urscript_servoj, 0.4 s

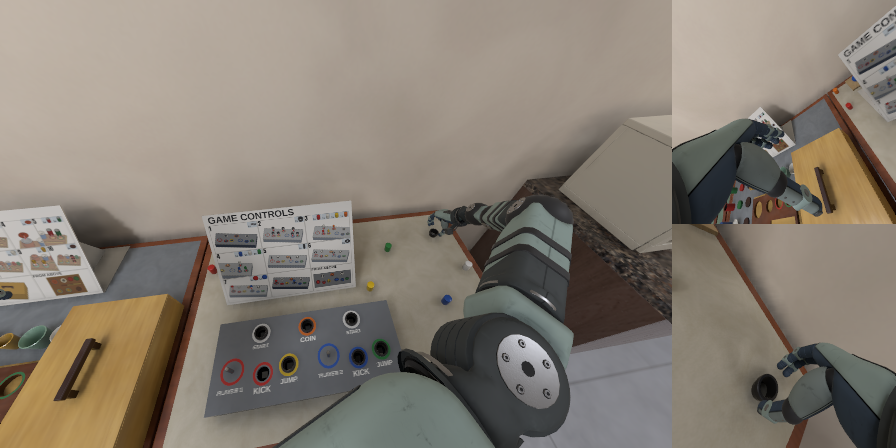R joints 103 70 2 57 -19 -18 -53, 414 -657 840, 0 0 -100, 99 -17 0, 45, tips 13 10 104, 20 68 105, 5 68 105, -8 34 55. L joints 161 67 55 119 81 -9 -41, 437 330 1196, 1 1 -100, -100 -1 -1, 81, tips 13 10 103, 18 -89 104, 3 -89 105, -11 -90 102. Torso joints 789. Base. Head -30 49. Camera 121 -40 1519, 57 -32 -76, -49 -87 0
servoj([1.8002, 1.2298, 0.0383, 0.9889, -0.3311, -0.3217, -0.9331]) # right
rq_move(112) # right
set_thumb([0.013, 0.010, 0.104]) # right
set_index([0.020, 0.068, 0.105]) # right
set_middle([0.005, 0.068, 0.105]) # right
set_ring([-0.008, 0.034, 0.055]) # right
servoj([2.8052, 1.1660, 0.9557, 2.0687, 1.4086, -0.1499, -0.7234]) # left
rq_move(0) # left
set_thumb([0.013, 0.010, 0.103]) # left
set_index([0.018, -0.089, 0.104]) # left
set_middle([0.003, -0.089, 0.105]) # left
set_ring([-0.011, -0.090, 0.102]) # left
set_torso([0.789])
set_base([0.000, 0.000, 0.0000])
set_head([-0.5161, 0.8582])

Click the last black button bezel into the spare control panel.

servoj([1.6435, 1.2136, 0.1369, 0.9284, -0.3763, -0.3141, -0.8946]) # right
rq_move(162) # right
set_thumb([0.013, 0.018, 0.104]) # right
set_index([0.020, 0.060, 0.105]) # right
set_middle([0.005, 0.059, 0.105]) # right
set_ring([-0.008, 0.034, 0.054]) # right
set_base([0.000, 0.000, 0.0001])
